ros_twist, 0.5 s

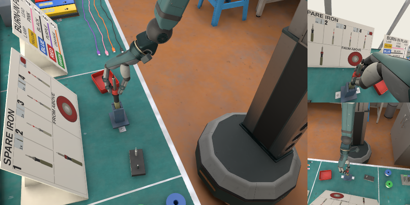R 681 -167 159, 30 28 -91, 69 -73 0, 15, tips 16 32 124, 22 62 125, 4 61 125. Camera 909 429 840, -34 -55 -76, -86 51 2

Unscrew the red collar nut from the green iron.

twist: {linear: {x: 0.003, y: 0.003, z: 0.002}, angular: {x: -0.40, y: 0.30, z: 0.58}}
gripper: {position: 0.000}
thumb: {thumb_x: -0.002, thumb_y: 0.002, thumb_z: -0.001}
index: {index_x: 0.000, index_y: 0.000, index_z: 0.000}
middle: {middle_x: 0.000, middle_y: 0.000, middle_z: 0.000}
